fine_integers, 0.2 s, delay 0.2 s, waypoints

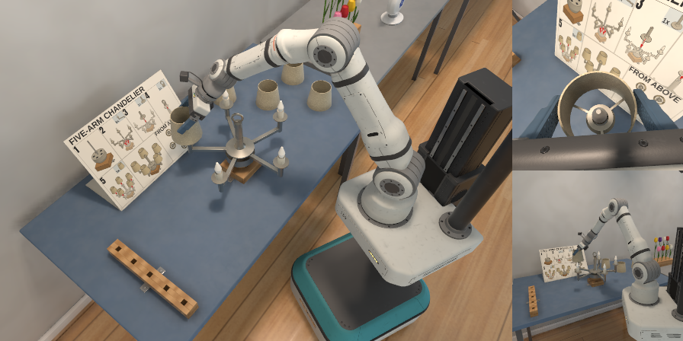R 515 -502 253, 65 -21 -73, -30 -95 0, 86. Base. Camera 676 426 1157, -25 -56 -79, -90 43 -2
51549,-50184,25324,27853,-4306,10994,8617,0,0,0

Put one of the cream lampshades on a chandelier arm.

51573,-50187,23343,27855,-4345,11113,11000,-23,-1,0
